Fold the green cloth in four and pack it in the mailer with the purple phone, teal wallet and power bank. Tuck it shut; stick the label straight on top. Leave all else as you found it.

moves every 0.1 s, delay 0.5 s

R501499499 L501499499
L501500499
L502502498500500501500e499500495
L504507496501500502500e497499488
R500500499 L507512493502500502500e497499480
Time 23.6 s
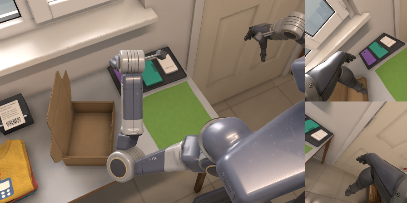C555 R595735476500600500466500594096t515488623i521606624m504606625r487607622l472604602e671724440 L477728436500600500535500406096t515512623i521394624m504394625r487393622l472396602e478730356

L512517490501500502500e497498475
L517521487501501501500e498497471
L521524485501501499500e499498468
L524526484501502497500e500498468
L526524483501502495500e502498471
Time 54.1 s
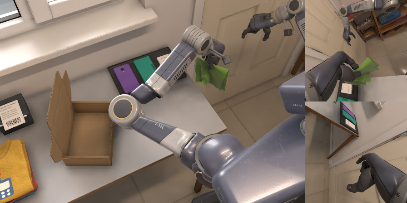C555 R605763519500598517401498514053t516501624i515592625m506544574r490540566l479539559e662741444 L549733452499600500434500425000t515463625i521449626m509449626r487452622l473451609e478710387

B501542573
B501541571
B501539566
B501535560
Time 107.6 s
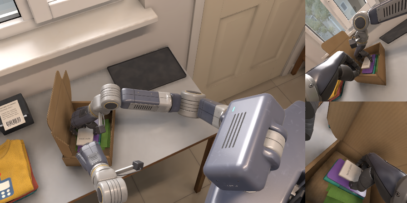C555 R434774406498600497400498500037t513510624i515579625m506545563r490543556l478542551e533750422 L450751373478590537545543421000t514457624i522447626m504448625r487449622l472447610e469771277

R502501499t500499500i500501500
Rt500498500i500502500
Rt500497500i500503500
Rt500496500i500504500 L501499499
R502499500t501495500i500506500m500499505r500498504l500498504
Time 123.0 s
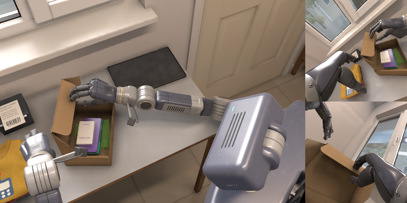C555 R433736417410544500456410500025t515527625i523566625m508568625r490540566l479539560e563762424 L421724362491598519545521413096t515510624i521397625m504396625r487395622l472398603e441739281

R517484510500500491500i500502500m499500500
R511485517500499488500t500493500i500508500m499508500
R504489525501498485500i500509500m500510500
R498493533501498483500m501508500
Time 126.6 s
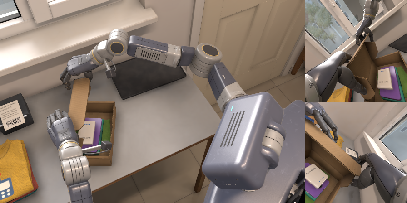C555 R432737434474596495405474483041t513519624i524574626m506575625r490540566l479539560e543714442 L430740390480585548534552422096t514512623i520397625m504396625r487395622l472398603e454758285

R517512502 L511514497501514500500
R514510502 L509512497501512500500
R510508501 L507510498500510500500i501502501
R508506500t499500500 L505507499499507500500
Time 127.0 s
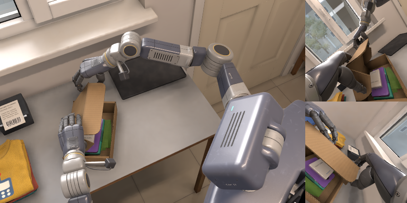C555 R441741435474596495405474483041t515519624i524574626m506575625r490540566l479539560e553717445 L438745389489581558515559421096t515510624i520396625m504396625r487395622l472398603e460764278

R505503500 L504504499500504500500i501504502
Rt498500500 Li501505502
Lt500500499i501505502
Li501506502
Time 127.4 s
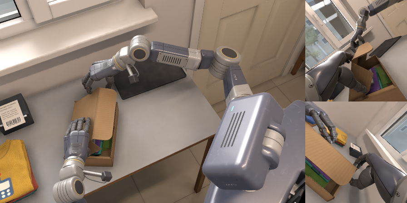C555 R448746436474596495405474483040t517519624i524575626m506575625r490540566l479539560e561721446 L443751388501579561500561421096t516510624i521392623m504396625r487395622l472398603e463765274

hold
Lt500498500i501506502
Lt500496501
Lt500495501i501506502
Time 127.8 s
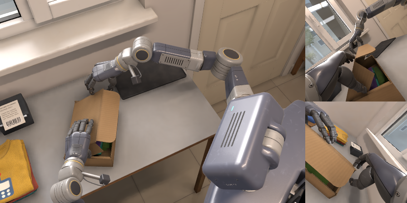C555 R450747436474597495405474484040t515519624i524575626m506575625r490540566l479539560e563723446 L444753388504579561496561421096t516510624i521393624m504396625r487395622l472398603e463766274

hold
Li501507502
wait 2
Lt499497501
R502496500t500492500i499507500m500507500 L501500499
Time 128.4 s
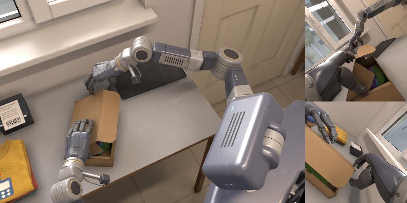C555 R449747436474597495405474483040t515519624i524575626m506575625r490540566l479539560e562723446 L444753388504579561496561421096t516509623i521394624m504396625r487395622l472398603e463766274

R504488500t500484500i499515500m500515500 L502500498502499501500
R506481499500501499500 L503501497505497501500
R507477495500502496500t500491500e497479503 L504501496508496500500
R506480490501503492500e492471503 L504501495509495500500t500499500
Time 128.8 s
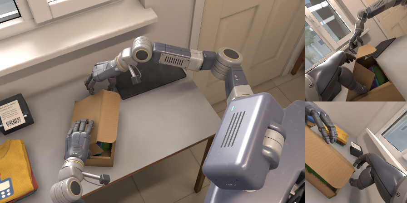C555 R449747436474597495405474483040t515519624i524575626m506575625r490540566l479539560e562723446 L444753388504579561496561421096t516508623i521396625m504396625r487395622l472398603e463766274

R503488485501505488500 L505501495509494500500i500502501
R501494481501506485500 L504502495509495500500t501500500i501500500
R501496480501507485500 L503502496508498500500i500499500
R501497481501507485500 L502503497507500500500t502499500
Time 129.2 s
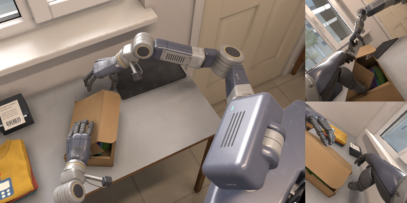C555 R451741436476597495404475485068t515505624i523588626m507588625r490540566l479539560e563721446 L444753388501576565498565424095t514507624i521398625m504396625r487395622l472398603e466768273

R501496481501506485500 L501503497505501500500i500498499
R501499482501505487500 L501504499503501500500i500498499
R501506483501504491500 Lt503502500i500498499
R501511485500503494500e488494495 L501502501i500497499
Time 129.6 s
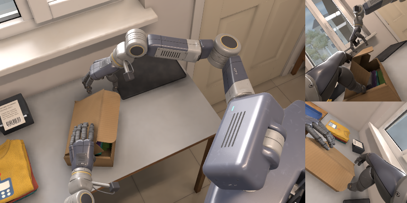C555 R453737429495600498401494492071t515504624i523589626m507589625r490540566l479539560e557708446 L446753386496566575504575434094t514507623i522400626m504396625r487395622l472398603e480775273

R501513488 Li500496499
R501512492500500502500t500505500i500496500m500495500 Lt503503500
R502508496501500506500 Li500496499
R502505499501500511500t500505500i500496500m500495500 Lt503503500
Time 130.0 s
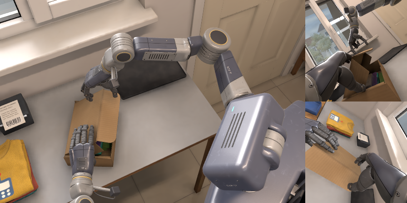C555 R454737421515599499401515501071t515504624i523589626m507589625r490540566l479539560e547698443 L446753385496561579503579439091t515504624i521399626m504396625r487395622l472398603e486778274

R503506500500500514500i501500500m500499500 Li500499500
R503507500500500515500t501507500i500498500m500498500r500500499l500500499 Li500501500
R503507500500500516500i500499500r500500498l500500498
R503508500500500517500t501507500i500496500m500496500e527521505 Le501500501
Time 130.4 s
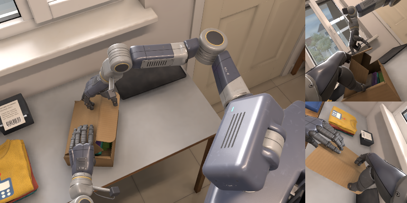C555 R454742416516599499401516503067t515506624i523588626m506588625r490540566l479539560e545698442 L446753385497561579503579439092t515503624i521396625m504396625r487395622l472398603e486778274

R503509500501500517500t500506500i500495500m500495500r500500498e527524503 Li500499500
R504510500501500517500i500495500m500495500e527528501
R504511500500500517500t500505500i500495500m500495500l500501499 Lt504503499
R503511500500500517500t500506499m500495499
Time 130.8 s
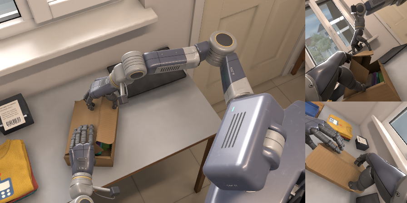C555 R454744416495600500400495503060t515511624i524585626m507585625r490540565l479539559e553703446 L446753385496562579503579439092t515503625i521396625m504396625r487395622l472398603e486778274

R502510500501500518500t500506499i500496499 Lt504504499
R502509500501500517500t500506499i500496499m500496499
R501508500501500515500i500496500m500496500
R499506500500500513500t501504500m500496500 Lt504503500
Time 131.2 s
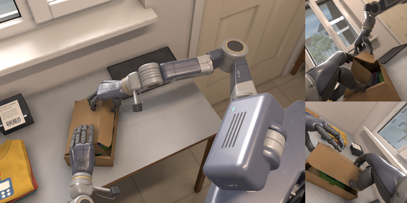C555 R455748416470595501405470503052t515515624i524581626m507581625r490540563l479539558e565714447 L446753385496562579503579439092t515503625i521395625m504396625r487395622l472398603e486778274

R499505500500500511500t501504500i500496500m500496500
R499505500501500508500t501505500m500496500
Ri500497500r500501499
Rl500500499
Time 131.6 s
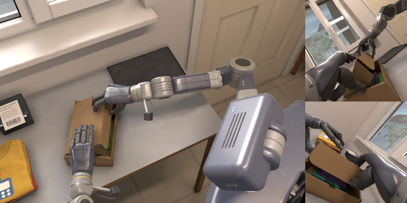C555 R455751416446584501416446503044t515519624i524578625m507578625r490540563l479540557e576732443 L446753385496562579503579438093t516503624i521396625m504396625r487395622l472398603e486778274

Rr500501498
Rl500500498 Lt504504499
Rr499500497l500500498
Rl500501498
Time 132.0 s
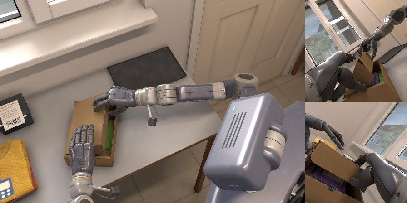C555 R454752416435576501424435502038t515522624i524575625m507575625r490540563l479540557e581745436 L446753385496562579503579438093t516503624i521396625m504396625r487395622l472398603e486778274

Rt501502500r500501498
Rt501500500i500499500m500499500
Rr500500501l501500501
Rt501499500i500500499l501499501 Lt504503499
R501505500i500501500m499500500r500499502l501499502
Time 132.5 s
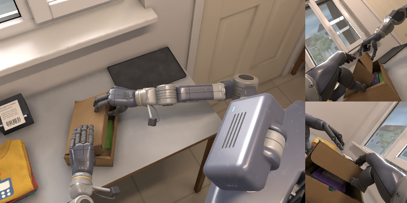C555 R454752416435576502424435502038t515522624i524575625m507574625r490541560l478540555e581746436 L446753385496562579503579438093t516503624i521396625m504396625r487395622l472398603e486778274

R502508499500501499500r500499502
R503510499500501498500t501499500r500499502l500499502
R503511500500500497500r500500502e502497501 Lt501503500
R502511500500500497500m501500500r500500502l500500502e501497501
R502511500500501497500t501501500e501500500 Lt500498502i500502501m500502500r500502500l500502501
R506510500t500501500m500499500r500499500l501500500e505501498 L501497499t499497501i500511501m500511500r500511500l500508504
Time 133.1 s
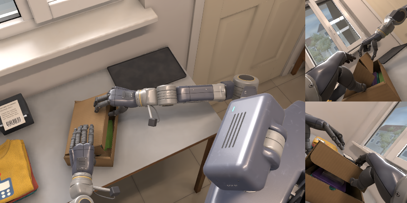C555 R454753416435576502424435502040t515520624i524575625m506575625r490541561l479540555e582746436 L446754385496562579503579438093t517503624i521396625m504396625r487395622l472398603e486778274

R509508500t500501500i500501500m499500500r500500499l500500499e509501498 L500490497t498499501i500512501m500512500r500512500l500508504
R512507500t500501500m499500500e512500497 L500484495t499497500i500502500m500499500r500504500l500501500
R515506499500500499500t500501500e514500496 L501483495t499491501i500496500m500494500r500498500
R513509499 L501485495t500488500i500499500m500497500r500499500l500499500
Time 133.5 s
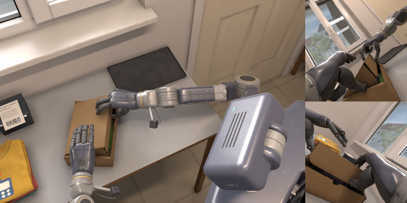C555 R456756416437578502423437503044t515517624i524576626m506576625r490541563l478539557e583746435 L446754385496561579503579439093t517504624i521396625m504396625r487395622l472398603e486778274

R508514499 L501489496t500489500i500503501r500502500
R505516500m500497499 Lt500502499i500503499m500504500r500504500l500501501
R504515500i500497500m500496499 Li500502499m500505500r500503500
R504514500
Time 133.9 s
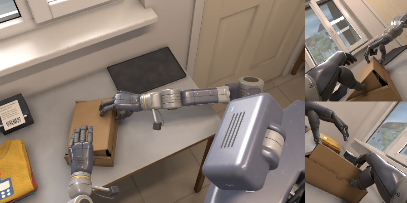C555 R460759416438578502422438503047t515517624i524579626m506579626r490540563l478539557e587747434 L446749384497561579503579439084t515502625i521404626m504403626r487405622l472405607e484777273

R502512500m500496499 L501499499i500502500m500505500
R499509500m500496500
R497507500
R498505499m500496500
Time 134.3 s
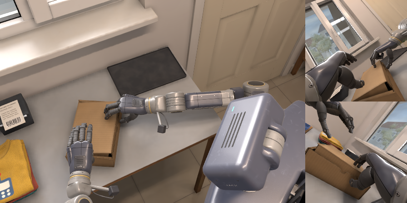C555 R463765416438579502422438503047t514517624i524579626m506579625r490541563l478539557e591749431 L446745383497561579503579439075t515494625i521406626m504403626r487406622l472405607e482776272

L500500500
hold
hold
Ri499500499
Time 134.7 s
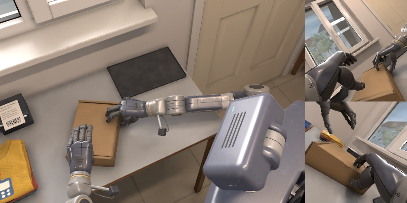C555 R463769416438578502422438503045t514517624i524577626m506577625r490541563l478539557e592751429 L446745383497561579503579439075t515498624i521408626m504408626r487407622l473408608e482776272

hold
hold
Ri500501501 L499500498
hold
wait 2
